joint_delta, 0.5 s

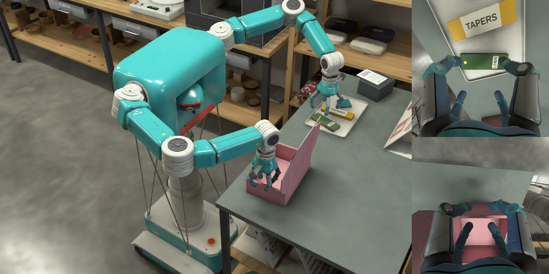R joints 83 40 -75 88 89 -87 -76, 495 -133 117, -1 -2 -100, -77 64 0, 44, tips 0 -29 123, 29 0 123, 0 29 123, -29 0 123. L joints 85 76 -96 95 100 -69 -118, 475 405 95, -1 0 -100, 87 49 0, 85, tips 0 49 123, 49 0 123, 0 -49 123, -49 0 123. Torso joints 424. Base. Camera 1000 -1045 1206, -48 59 -65, 80 59 -6

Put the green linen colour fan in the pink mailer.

R500500500500500500500501t500500500i500500500m500500500r499500500 L499495489497497509679501t500500500i500500500m500500500r499500500 B500500500
